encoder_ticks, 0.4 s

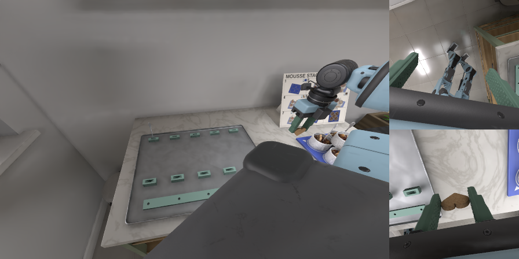R joints 92 124 -74 115 99 -86 22, 199 -616 186, 1 0 -100, -50 -87 0, 44. L joints 143 74 -86 129 121 -111 90, 303 332 335, -1 0 -100, 49 -87 -1, 110. Torso joints 456. Base. Head -39 42. Camera 148 -53 538, 57 -47 -67, -64 -77 0
3098,3454,1201,3356,3174,1074,2299,44,3680,2895,1067,3517,3427,782,3077,110,456,0,0,2048,1599,2526

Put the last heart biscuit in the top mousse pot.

3121,3488,1150,3179,3172,1069,2085,42,3678,2895,1065,3517,3425,784,3076,110,456,0,0,2048,1599,2526
